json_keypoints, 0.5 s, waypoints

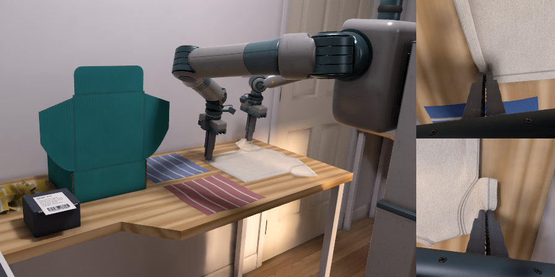R 701 -179 54, 11 -1 -99, 99 -8 11, 3. L 665 98 25, 10 -1 -99, -99 8 -10, 4. Base. Camera -497 1156 547, 71 -65 -27, -66 -75 6
{"right": {"points": [687.6, -178.4, 173.2, 689.1, -178.5, 52.6, 712.0, -180.5, 55.1]}, "left": {"points": [652.4, 99.8, 144.2, 652.9, 99.3, 23.6, 676.4, 97.4, 26.1]}, "base": [0.0, 0.0, 0.000]}

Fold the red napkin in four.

{"right": {"points": [623.1, -173.0, 200.7, 639.4, -174.0, 81.4, 658.8, -175.6, 85.7]}, "left": {"points": [625.9, 102.0, 151.0, 641.9, 100.5, 31.7, 661.3, 99.0, 35.9]}}
